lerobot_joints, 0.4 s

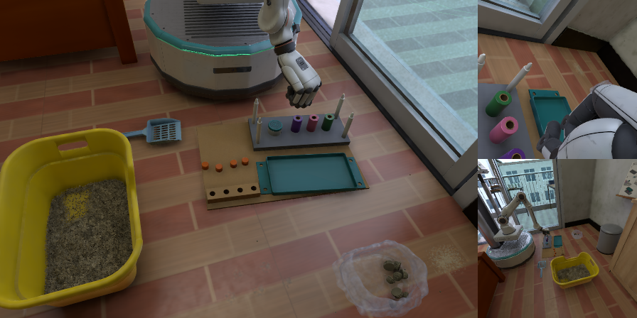R joints -18 47 128 -7 -38 2, 510 192 160, 8 -8 -99, 75 66 0, 0, tips 50 92 145, 29 59 90, 8 57 91, -14 54 83, -32 54 78. Torso joints 24. Base. Camera 1289 -137 895, -61 11 -78, 14 99 4
{"j1.pos": -17.6, "j2.pos": 47.0, "j3.pos": 128.0, "j4.pos": -7.1, "j5.pos": -38.3, "j6.pos": 1.7, "grip.pos": 0, "thumb_x.pos": 49.6, "thumb_y.pos": 92.0, "thumb_z.pos": 145.1, "index_x.pos": 29.1, "index_y.pos": 59.4, "index_z.pos": 90.1, "middle_x.pos": 7.8, "middle_y.pos": 56.9, "middle_z.pos": 91.0, "ring_x.pos": -14.1, "ring_y.pos": 53.6, "ring_z.pos": 83.4, "little_x.pos": -31.5, "little_y.pos": 53.6, "little_z.pos": 77.6, "t1.pos": 23.7, "forward.pos": 0.0, "left.pos": 0.0, "turn_left.pos": 0.0}

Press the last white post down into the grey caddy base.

{"j1.pos": -5.3, "j2.pos": 46.6, "j3.pos": 132.1, "j4.pos": -5.5, "j5.pos": -41.8, "j6.pos": -0.3, "grip.pos": 0, "thumb_x.pos": 49.1, "thumb_y.pos": 92.4, "thumb_z.pos": 144.8, "index_x.pos": 29.1, "index_y.pos": 59.3, "index_z.pos": 90.1, "middle_x.pos": 7.8, "middle_y.pos": 56.8, "middle_z.pos": 90.9, "ring_x.pos": -14.1, "ring_y.pos": 53.6, "ring_z.pos": 83.1, "little_x.pos": -31.3, "little_y.pos": 53.7, "little_z.pos": 77.6, "t1.pos": 23.7, "forward.pos": 0.1, "left.pos": 0.0, "turn_left.pos": 0.0}
